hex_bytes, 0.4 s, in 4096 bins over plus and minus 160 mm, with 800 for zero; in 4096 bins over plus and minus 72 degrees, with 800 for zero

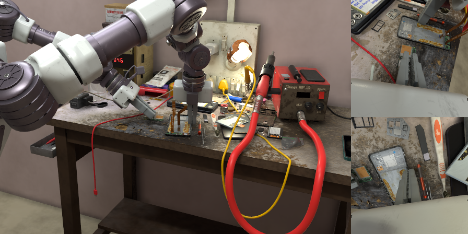R 60 464 1129, 2 99 17, 100 0 -9, 1. L -53 453 1157, 76 64 -7, -9 0 -100, 7. Camera 462, 1 36 93, 100 -2 0

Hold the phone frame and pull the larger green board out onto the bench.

7FD8077F37F77F77FEFFF7DC800818800800800F12
